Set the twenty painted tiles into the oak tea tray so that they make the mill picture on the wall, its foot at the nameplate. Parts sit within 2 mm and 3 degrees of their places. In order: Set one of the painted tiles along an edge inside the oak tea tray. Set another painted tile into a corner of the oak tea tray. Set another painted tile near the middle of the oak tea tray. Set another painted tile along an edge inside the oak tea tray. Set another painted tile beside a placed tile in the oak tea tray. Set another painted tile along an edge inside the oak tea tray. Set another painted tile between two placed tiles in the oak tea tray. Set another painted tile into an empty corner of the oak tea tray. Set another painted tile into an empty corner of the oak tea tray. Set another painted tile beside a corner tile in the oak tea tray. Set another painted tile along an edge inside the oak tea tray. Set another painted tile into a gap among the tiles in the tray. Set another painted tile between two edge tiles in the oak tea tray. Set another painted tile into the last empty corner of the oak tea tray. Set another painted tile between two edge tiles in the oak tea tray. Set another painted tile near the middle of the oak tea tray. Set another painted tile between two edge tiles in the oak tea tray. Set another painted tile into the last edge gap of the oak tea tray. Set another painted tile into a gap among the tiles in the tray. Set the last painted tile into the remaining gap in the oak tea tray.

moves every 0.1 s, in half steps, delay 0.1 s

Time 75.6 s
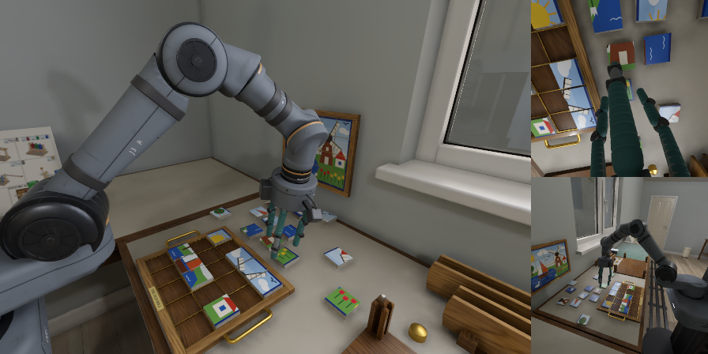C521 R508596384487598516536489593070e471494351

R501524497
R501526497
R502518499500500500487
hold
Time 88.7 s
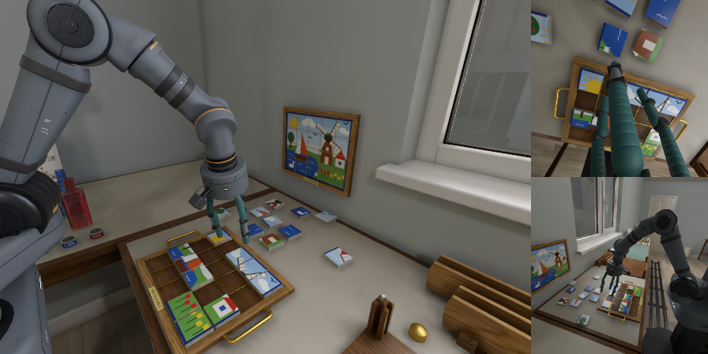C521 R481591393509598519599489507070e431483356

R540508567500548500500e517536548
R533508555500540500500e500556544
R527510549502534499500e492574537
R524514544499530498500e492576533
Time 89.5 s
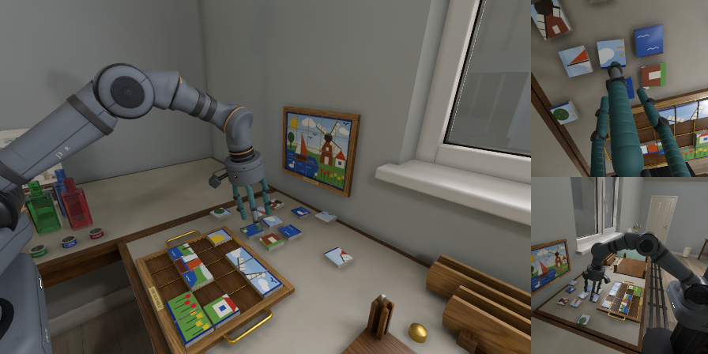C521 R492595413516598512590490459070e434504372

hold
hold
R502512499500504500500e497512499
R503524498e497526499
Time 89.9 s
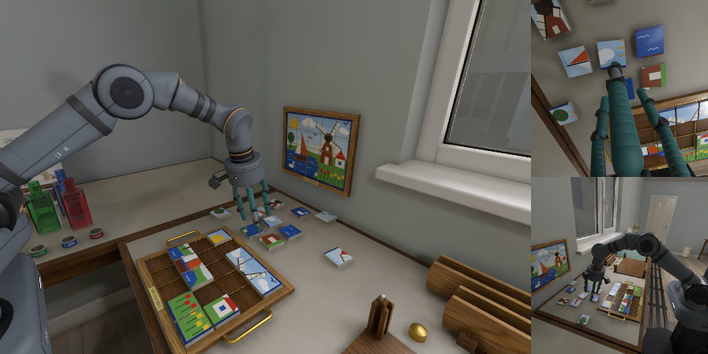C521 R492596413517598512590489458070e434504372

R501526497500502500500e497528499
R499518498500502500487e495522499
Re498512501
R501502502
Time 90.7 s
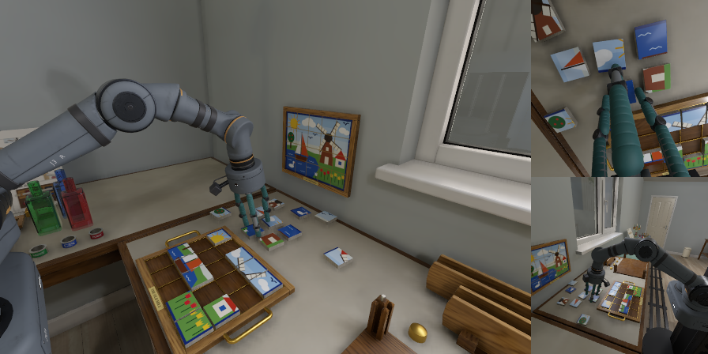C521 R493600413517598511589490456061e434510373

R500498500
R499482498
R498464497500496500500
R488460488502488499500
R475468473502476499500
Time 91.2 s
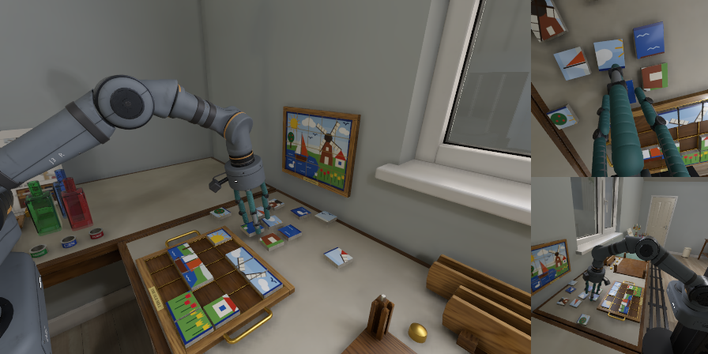C521 R492596413517598512590489457061e433508372

R458474453502458499500
R445480435502442499500
R432488420503430498500e450468423
R423494409503422498500e451472417
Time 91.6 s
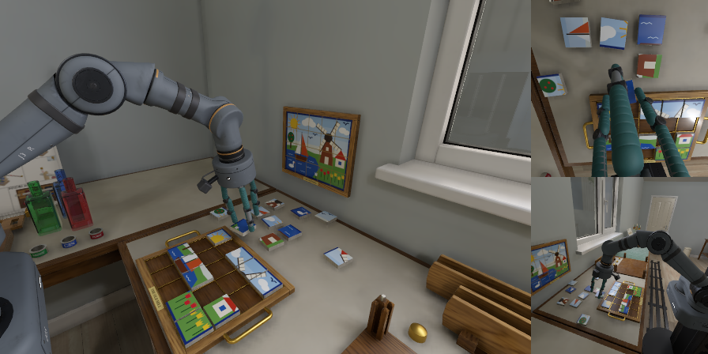C521 R484591403514597518598489485061e425500362

R420498403502420499500e465460430
R419500402500418500500e473450442
R418502400501416502500e483452452
R418502400502418503500e491460461
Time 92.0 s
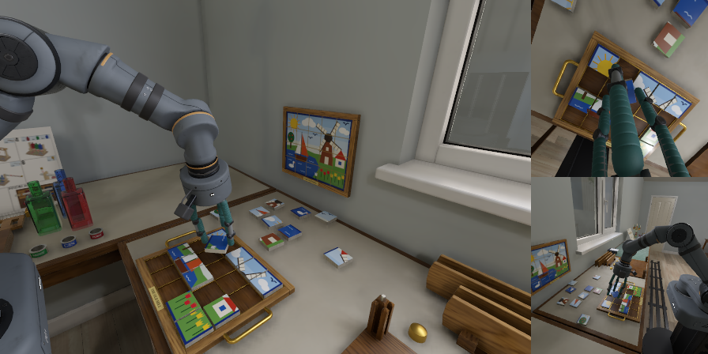C521 R467590383503597526590486542061e416491346

R426506407502426503500e496468470
R437508417502434503500e501482474
R451508436499448503500e503488485
R466508455499466503500e505492492
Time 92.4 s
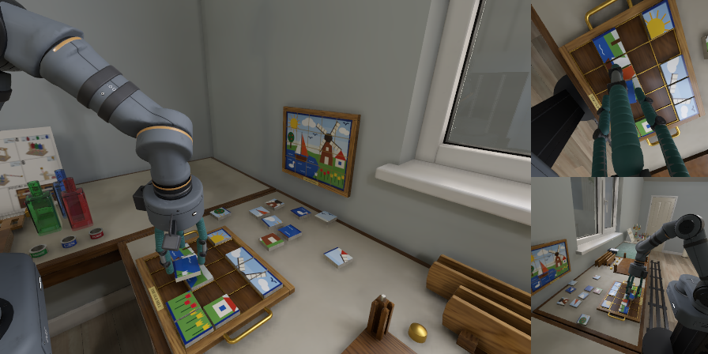C521 R451591363488596526555485582061e413484338

R482508478498482501500e507496500
R495506491e509498504
R499504498498498501500
hold
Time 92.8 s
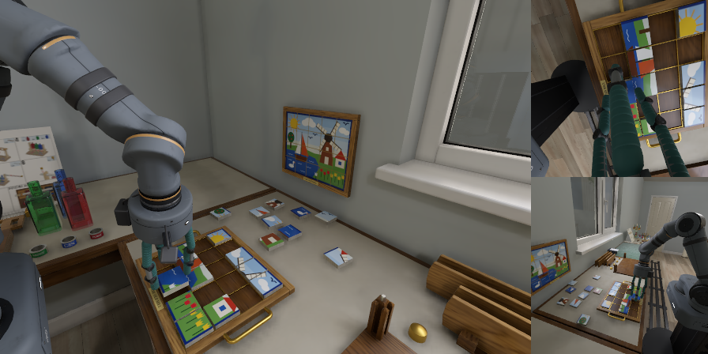C521 R446593357483596523540485590061e414483337

hold
hold
R502508499
R503518498
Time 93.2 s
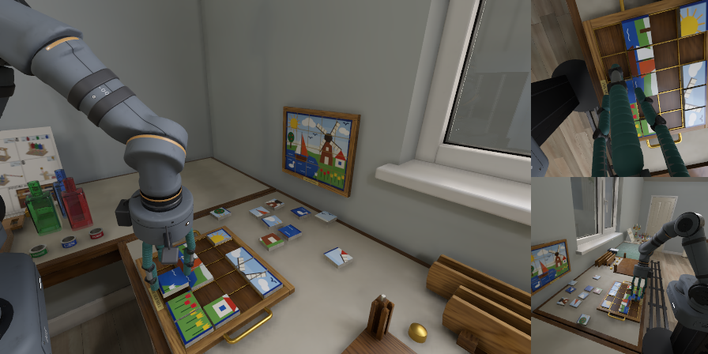C521 R446593357483596523540486590061e415483337

R502520499
R502514499
R501508497
R502504496500500500510
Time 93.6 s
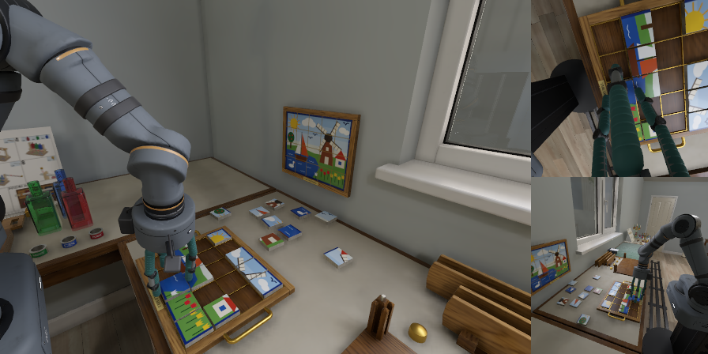C521 R447596357482596523540486590061e417485337

R501500497500500500509
hold
R502502499
hold
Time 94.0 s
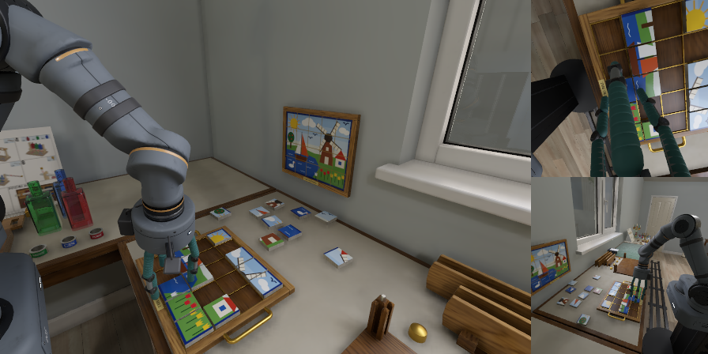C521 R447597356483596523540485590070e417485337

hold
R500500500
hold
hold
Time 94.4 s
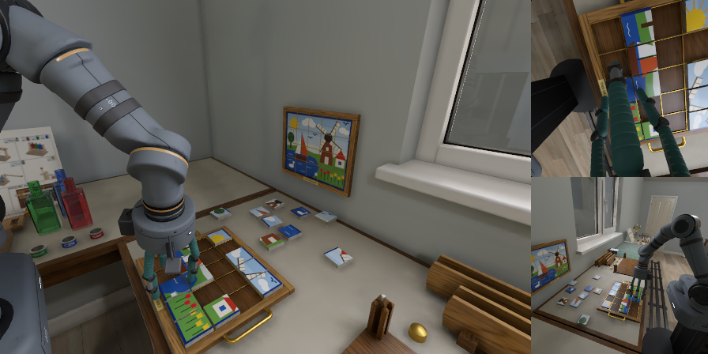C521 R447597356483596523540485590070e418485337

R501488502
R504476502
R513472511
R526478524
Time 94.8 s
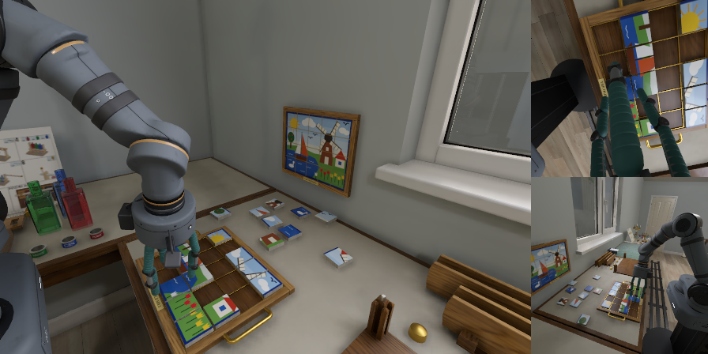C521 R448593357483596523540486590070e416484337

R548484541499502498500
R566490556496502498500
R580496569496502498500
R589500575499504498500e562536542
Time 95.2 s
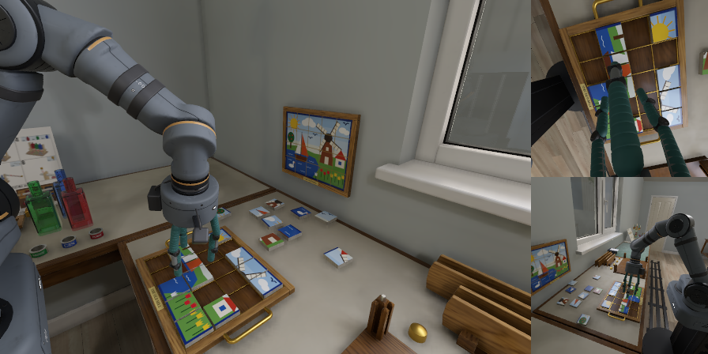C521 R459590367484596521541487590070e421485342

R591500579499504498500
R592500581498504497500
R594504581
R593508580500502496500
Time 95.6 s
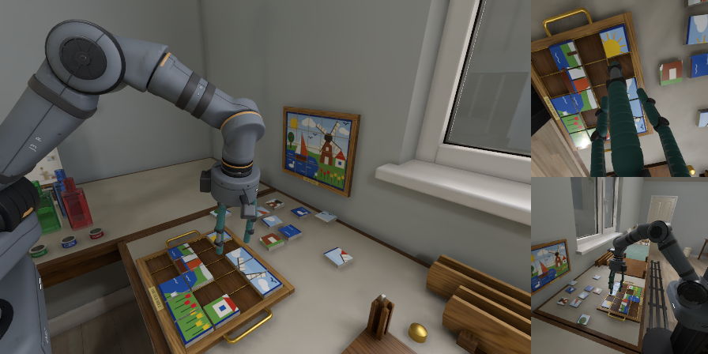C521 R479590384485597519543489590070e436493353

R584512571500504496500
R573514564500504496500e557548538
R555514546
R537514531501502497500
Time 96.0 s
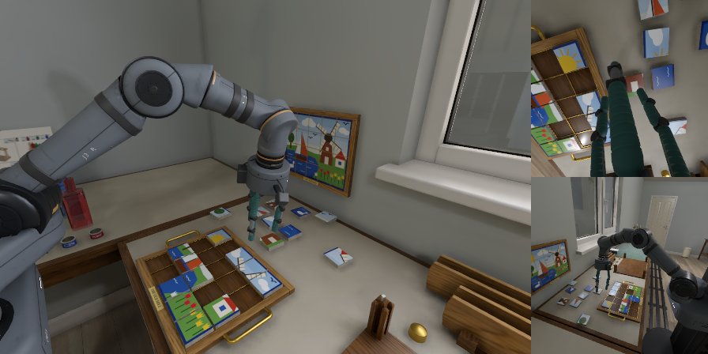C521 R494592397487598517544490589070e452502363

R519514517
R507512508
R501506502
hold
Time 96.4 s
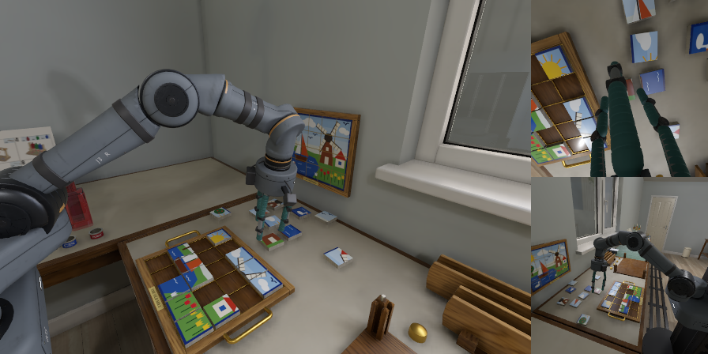C521 R500595401488598517545490589070e457507366

hold
R501514497
R502526496
R502526496
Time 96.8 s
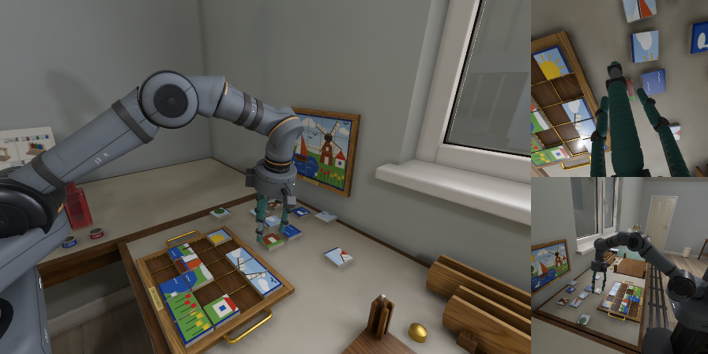C521 R500596401488598517545490589070e456507365

R503516498499500498487
R500508500
hold
hold
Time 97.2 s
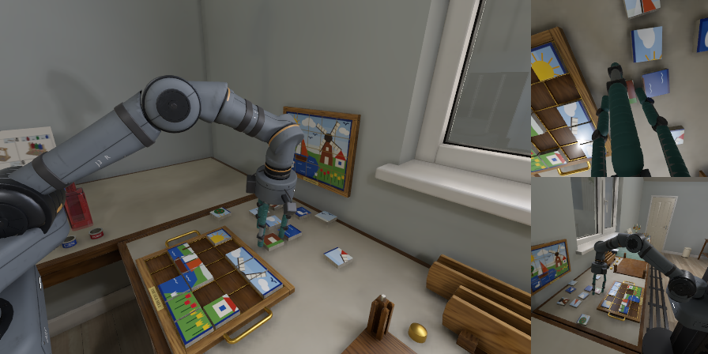C521 R500600401489598517545490589062e457509366

hold
hold
R498500501500500500495
hold
hold
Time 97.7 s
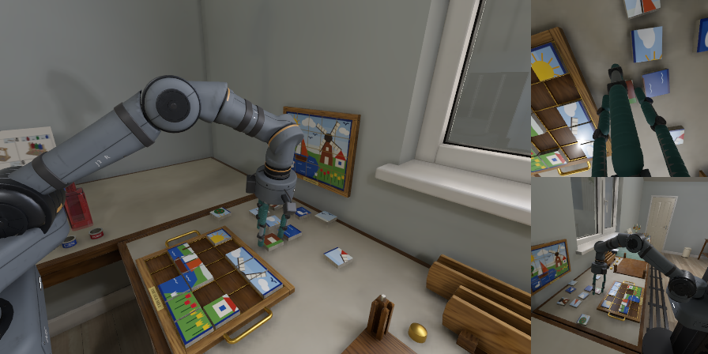C521 R500600401489598517545490589061e457509366

hold
R500482500
R498464497500502500500
R493458488501512502500
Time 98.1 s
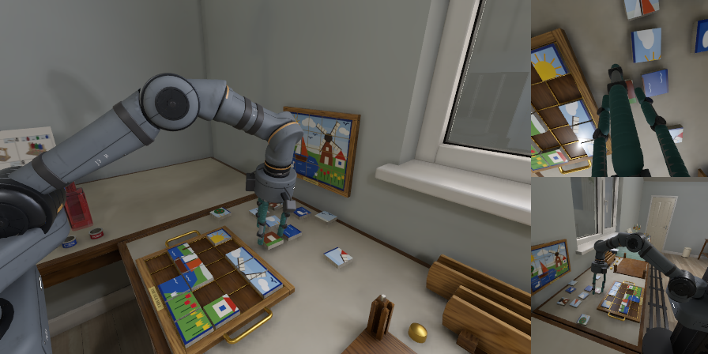C521 R500598401489598517545490589061e457508366

R486466476501524502500
R475474461503538501500
R464482447504552502500
R457488430504566502500e426456449
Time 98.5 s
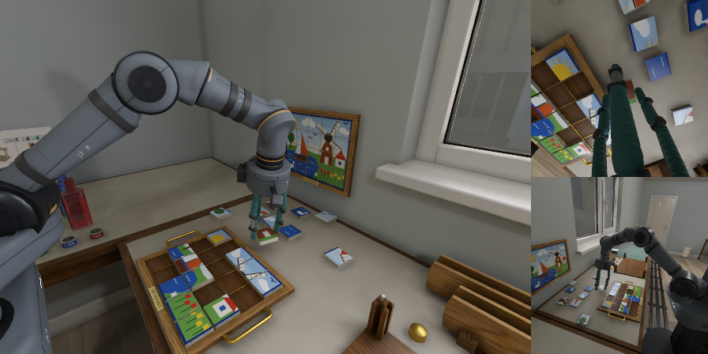C521 R496591394493597521564488576061e450501361

R454494423504574502500e420456447
R452496419503576501500e418456448
R451498417501574502500e421456454
R449500414501574502500e422462455
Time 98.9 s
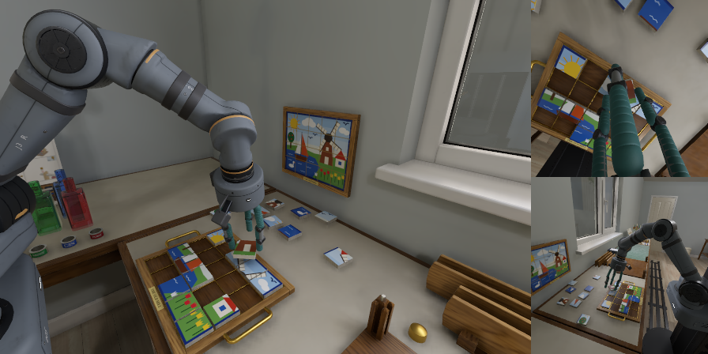C521 R486590378506596526594486531061e433491349

R451502413503576501500
R452504419502570499500
R458508429500560500500
R468510447500546500500
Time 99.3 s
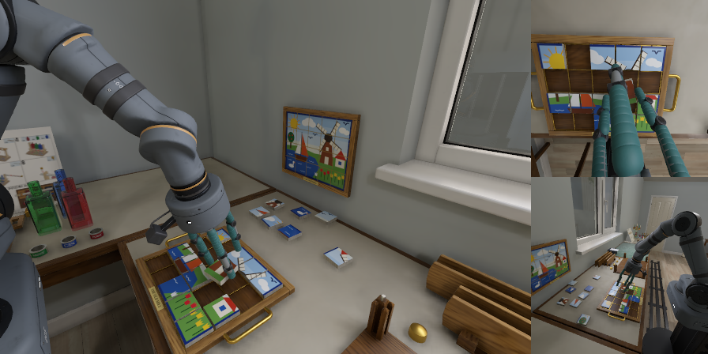C521 R475591360520595522596485478061e417483340

R479508464500530500500
R489508481498516501500
hold
R502504499
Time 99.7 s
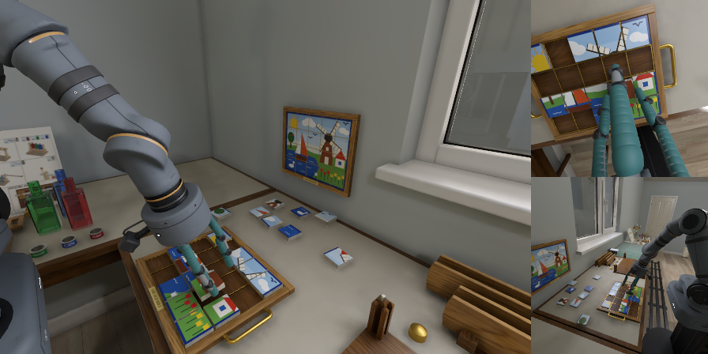C521 R471592353525595518590484459061e411480337

hold
hold
hold
R501510502e509500504
R500518500e519504505
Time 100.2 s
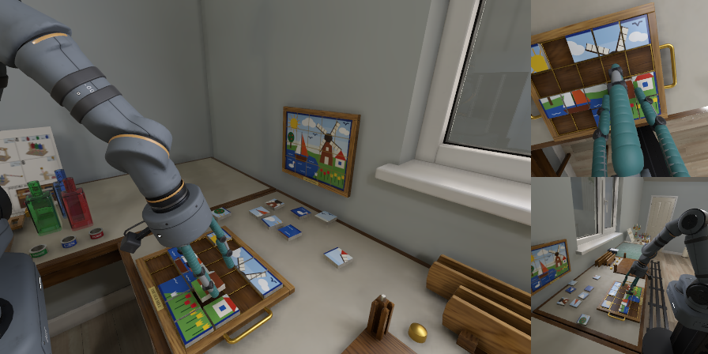C521 R471593353525595518590484459061e411480338

R500520500e515504503
R500514500e513504502
R497508499
R497502499500500500510
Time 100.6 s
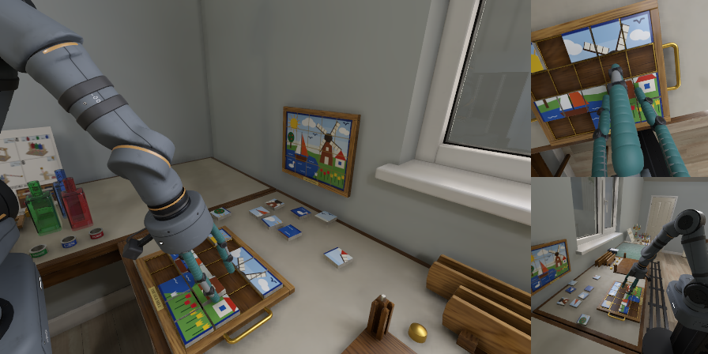C521 R471596353524595518590484459061e415481338

R497500499500500500509
hold
hold
hold
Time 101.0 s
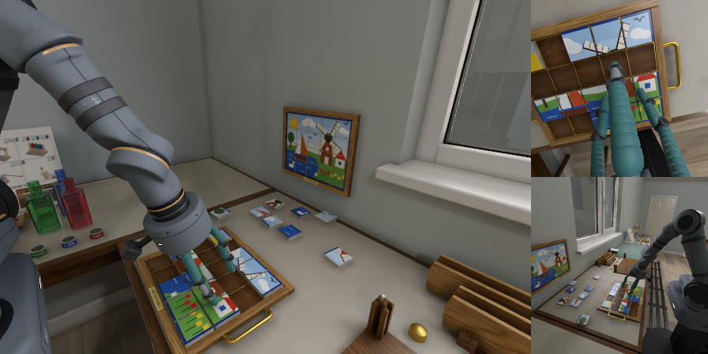C521 R471597353525595518590484459070e415481338

hold
R500486500504500495500
R499474503510502489500
R497470515515510482500
R497474534515518477500e443496490
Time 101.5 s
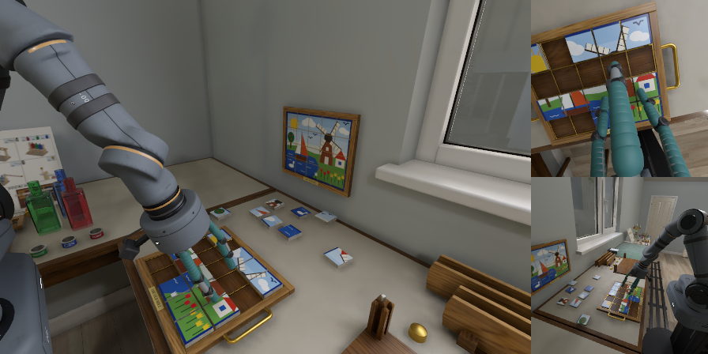C521 R471594354528594521589483458070e411480337

R496480560509532481500e452494517
R495488577505542488500
R492494577502540496500
R495498563502532499500
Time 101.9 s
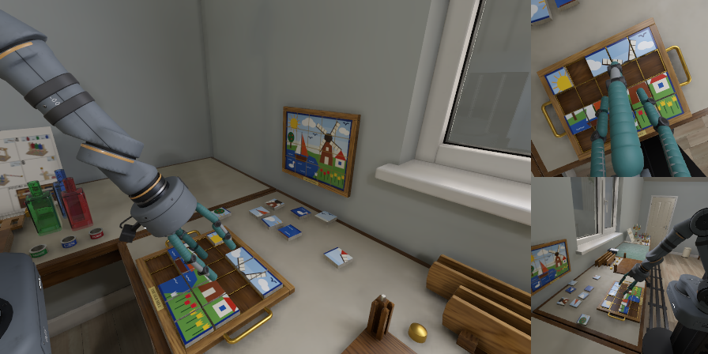C521 R470590365545587520575475439070e401479340

R501500553501526502500
R500498551500526504500e519496544
R501498560500530504500
R494500580500538507500
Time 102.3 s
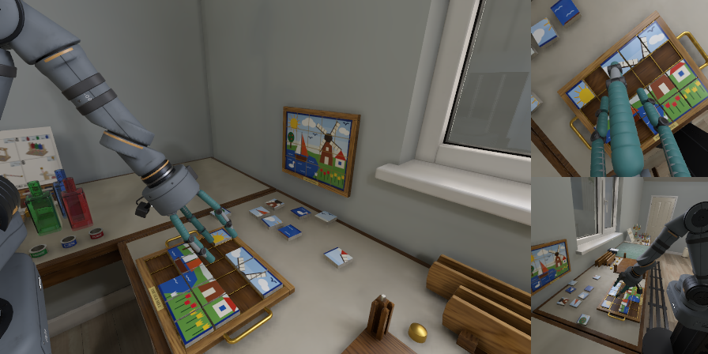C521 R470589377548587508559475423070e405477352

R491502596502548511500
R490506606504554514500
R487504615505558516500
R484506623506560518500
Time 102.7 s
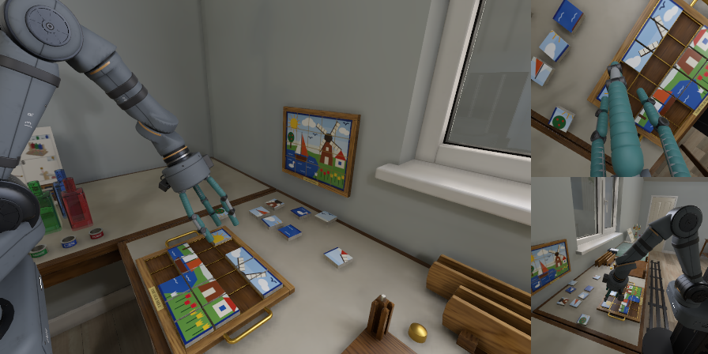C521 R469589396542590493531478407070e411482368

R486510622508560518500
R488514609512556516500
R490516597513550513500
R493518574511538510500
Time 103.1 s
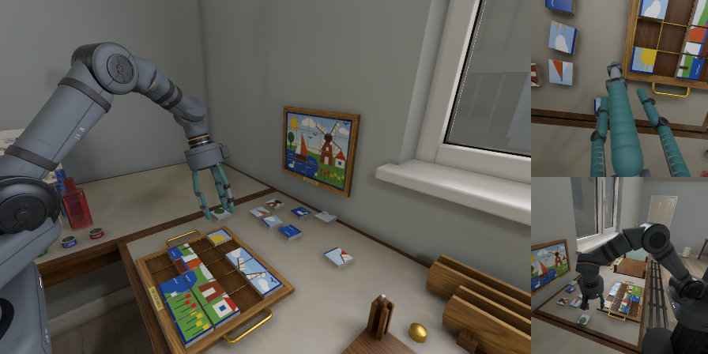C521 R466591419526595482495483402070e422496388

R497520550510526506500
R502516527509516504500
R503512510
hold
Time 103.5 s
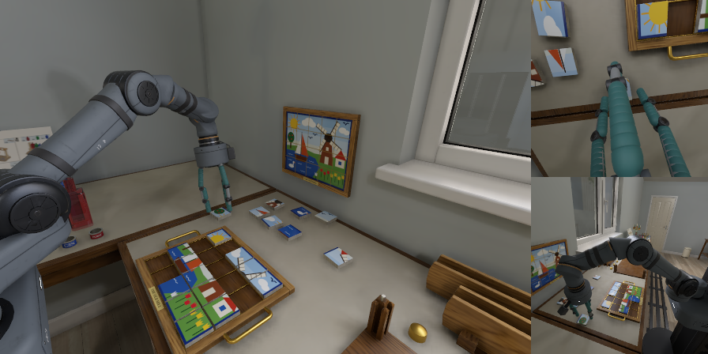C521 R464595433515597483471488405070e428506395

hold
hold
R502500499
hold
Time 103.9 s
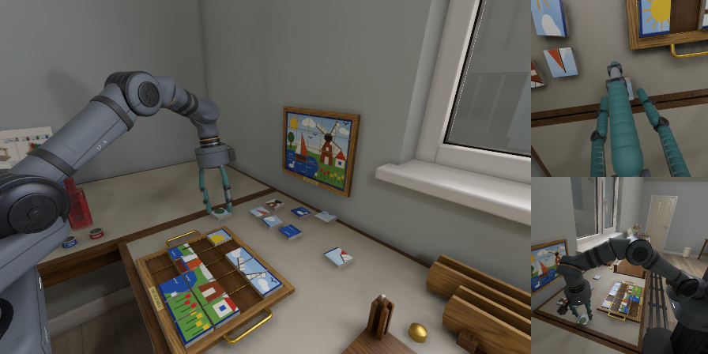C521 R464596434514598484470489405070e428506395

hold
R501514502
R504526502501500502500
R502526503
R501516502500500500487
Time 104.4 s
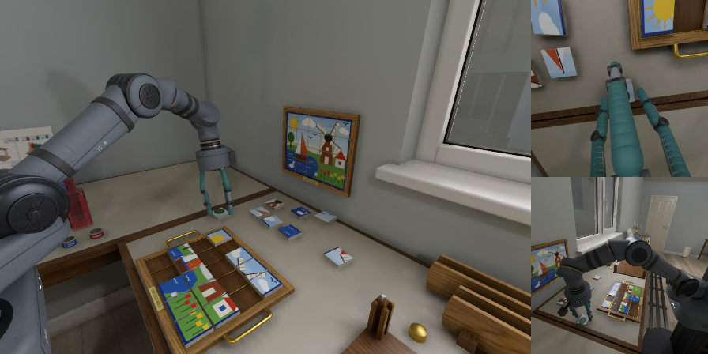C521 R464598434514598484470489405070e428508396

R498508501
R499504498
hold
hold
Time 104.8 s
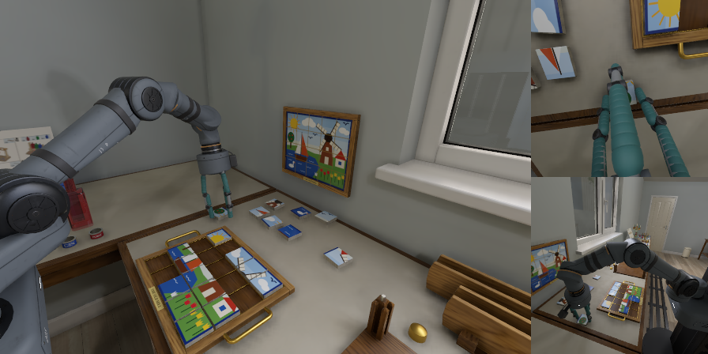C521 R464601434514598485470489405062e428509396

hold
R500500500500500500495
hold
hold
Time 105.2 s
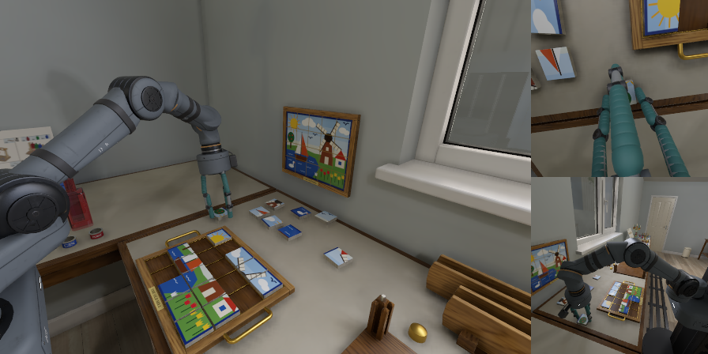C521 R464601434514598485470489405061e428509396

R500480500
R501460497500498500500
R498456489500490500500
R499464479500478500500
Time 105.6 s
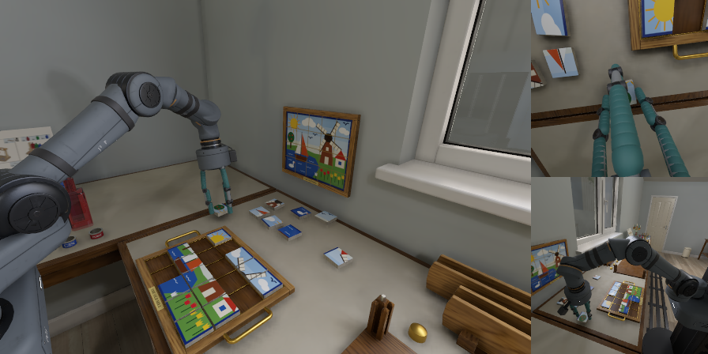C521 R465596434514598485471490405061e428507395

R497472464499462498500
R497480451498448497500
R493488441498436497500e462444443
R492494435498430497500
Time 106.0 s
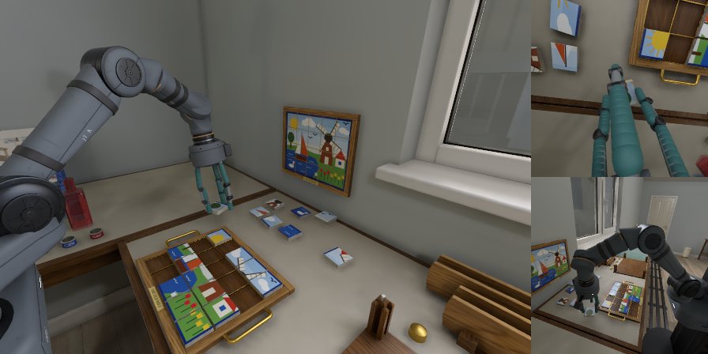C521 R464591425520598490503490401061e424496387

R490498432498428497500
R490498432498426497500
R487502431498426497500
R485504432498428497500
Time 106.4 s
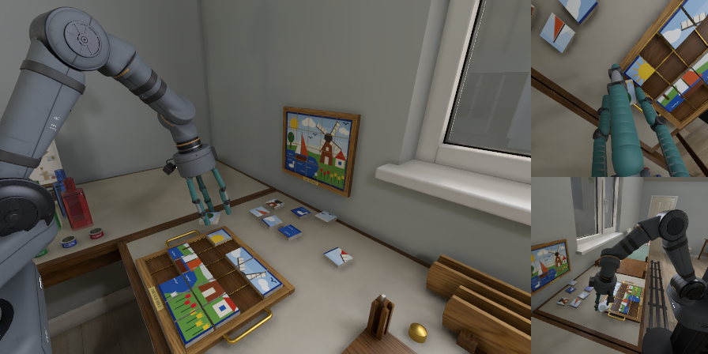C521 R462590413525597501549489413061e416484372

R484506437499434498500
R488508444499442498500
R492512458499456498500
R493512472497470499500
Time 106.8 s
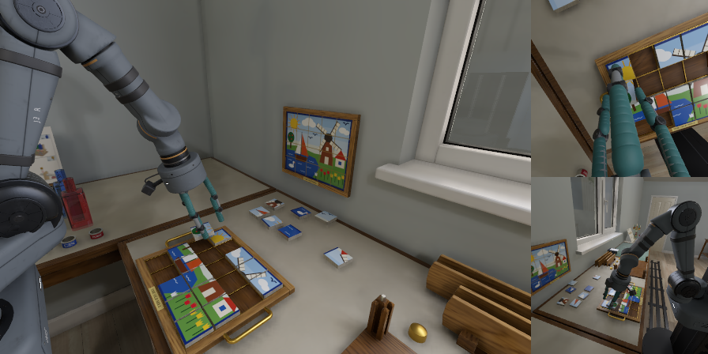C521 R459592398524596515586486451061e414477359

R495510487498484501500
R498508497
hold
hold
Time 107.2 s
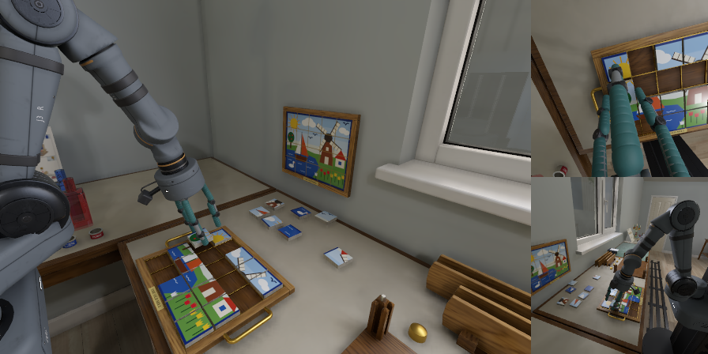C521 R458594395522596517591486460061e416476356

R500500500
hold
R500502500
R500510500
R502518499
R502520499
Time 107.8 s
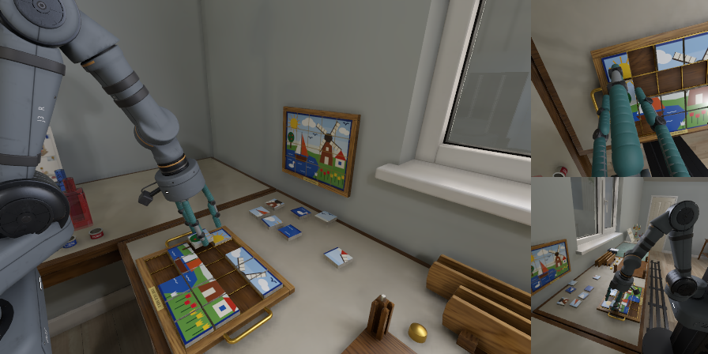C521 R458595396522596517591486460061e417477357

R500516500
R498510497
R496504498500500500510
R496500498500498500509
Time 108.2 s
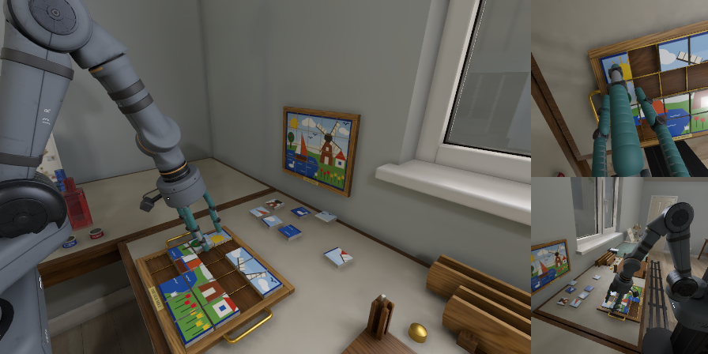C521 R458598395522596517591486460061e419478360

R499500498
hold
hold
hold
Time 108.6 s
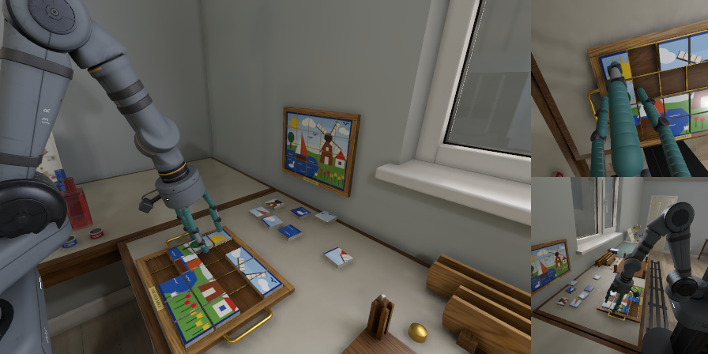C521 R458598395522596517591486461070e419478359

R500484500
R504470502
R515466510500502500500
R533474520500502500500
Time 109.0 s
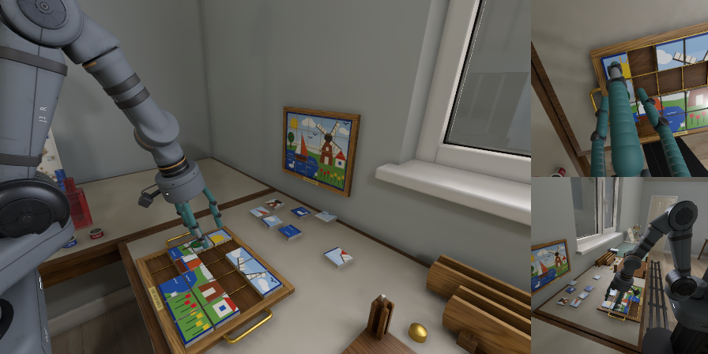C521 R458595395522596517591486461070e418477357

R558482535502502499500
R579488546502504496500
R594492553502506496500
R603494560504504495500
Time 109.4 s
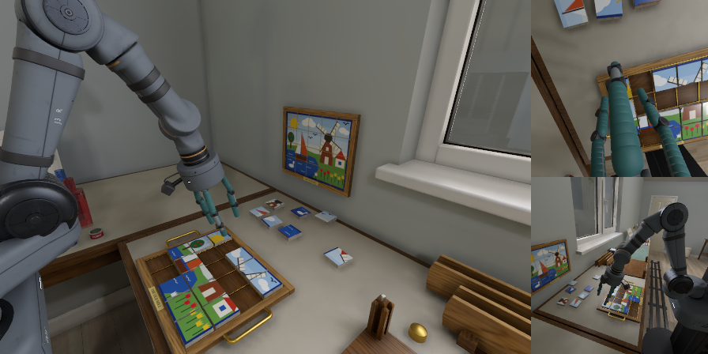C521 R472590403524596517590485458070e423478359

R610498565504504495500
R610500565504506495500
R608500564506504494500
R610498565506504494500
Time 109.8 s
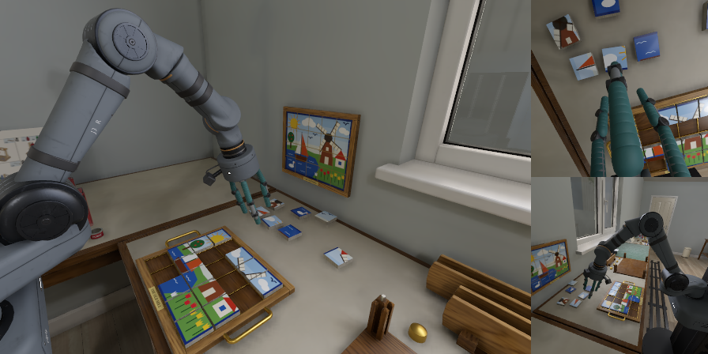C521 R495590417526595517587484454070e439486368

R613502566506504494500
R610506565505506492500
R600510559
R587512553504504495500
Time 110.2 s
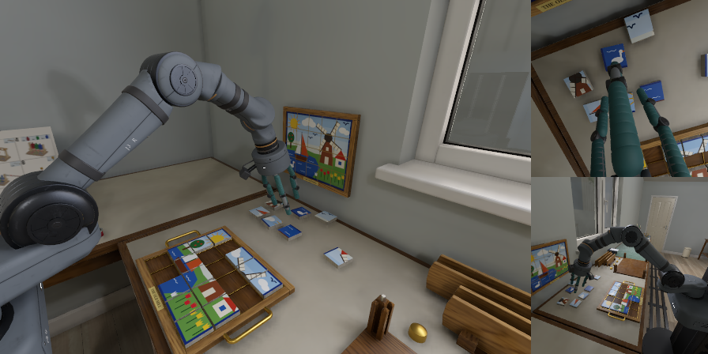C521 R518591430530594518585482451070e455499377

R567516539504502495500
R547518528504502495500
R524514516
R510510506
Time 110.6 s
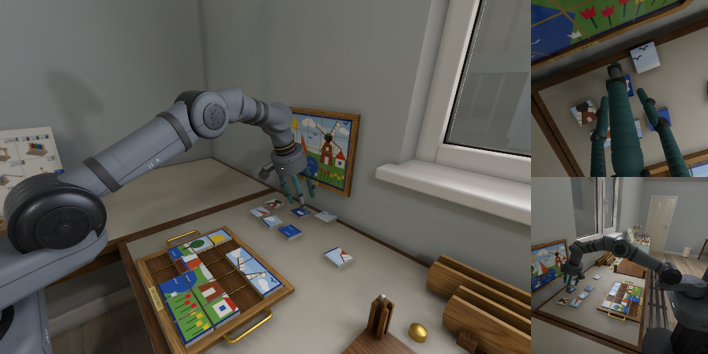C521 R531594437532593518584481448070e466516382

R504506502
R501502502
hold
hold
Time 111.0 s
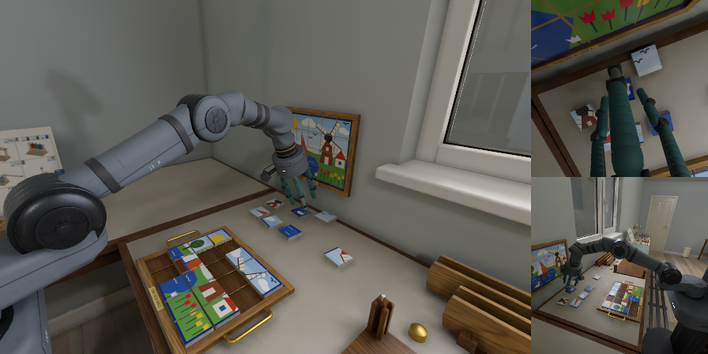C521 R531595438533593519584481448070e467518382

R500514500
R500526500
R500526500
R499516498502500499487
